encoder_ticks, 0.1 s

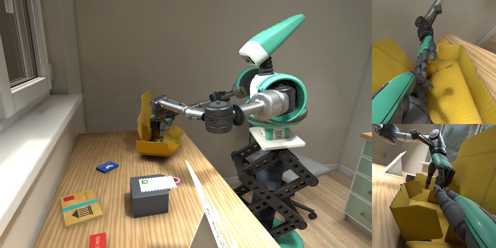R joints 58 45 -62 74 141 -58 -70, 531 -101 25, -18 63 -76, 40 75 53, 30, tips 56 103 75, 26 144 97, 4 154 102, -18 145 97, -39 123 85. L joints 90 35 -85 85 102 -57 -35, 553 27 79, 0 0 -100, -20 98 0, 57, tips 15 2 124, 15 -95 126, 6 -44 74, -10 -40 66, -22 -39 59. Torso joints 196. Base. Camera 408 1104 495, 2 -95 -31, -100 -3 5
2709,2566,1346,2893,3652,1387,1257,30,56,103,75,26,144,97,4,154,102,-18,145,97,-39,123,85,3078,2444,1078,3015,3207,1404,1652,57,15,2,124,15,-95,126,6,-44,74,-10,-40,66,-22,-39,59,196,0,0,2048

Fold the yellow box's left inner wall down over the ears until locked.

2713,2549,1335,2861,3654,1368,1275,31,56,103,75,26,144,97,5,153,103,-18,144,98,-44,118,90,3095,2476,1055,3091,3125,1458,1832,57,15,2,124,15,-96,125,6,-44,74,-10,-40,65,-21,-39,59,196,0,0,2048
